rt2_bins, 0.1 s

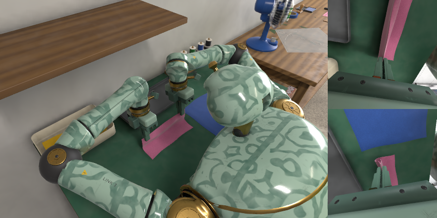R 480 -97 866, -16 -1 -99, -99 0 16, 3. L 478 92 865, -14 0 -99, -99 1 14, 3. Base. Camera 72 381 1480, 53 -49 -69, -69 -73 0

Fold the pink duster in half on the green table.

0 132 128 124 128 129 128 246 132 128 124 128 129 128 246 128 128 128
